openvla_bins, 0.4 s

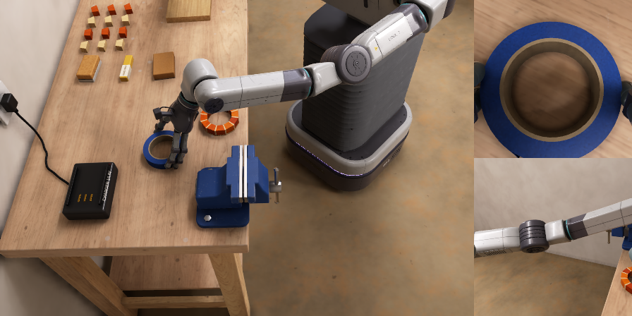R -9 -551 1162, 52 72 -46, -84 52 -13, 126, tips 0 -75 146, 12 74 147, -12 74 147. L -194 -32 1200, -46 68 57, -41 -73 54, 107, tips 0 62 148, 12 -62 149, -12 -63 148. Camera 978, -8 -56 -82

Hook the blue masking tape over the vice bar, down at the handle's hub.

128 128 128 128 128 128 255 128 128 128 128 128 128 128 128 128 128 128 128 128 128 128 239 128 138 125 128 119 125 128 120 125
